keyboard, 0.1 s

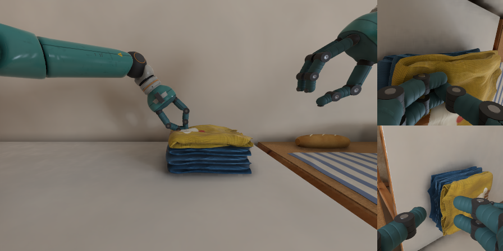R 254 -15 309, -59 80 14, -81 -58 -7, 30, tips 0 -24 145, 12 23 146, -12 23 146. L -14 88 478, 61 79 7, 79 -61 7, 0, tips 0 3 144, 12 -1 145, -12 -1 146. Base. Head 0 10. Camera 976, 0 17 99, 100 0 0

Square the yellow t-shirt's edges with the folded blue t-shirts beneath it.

L> r3
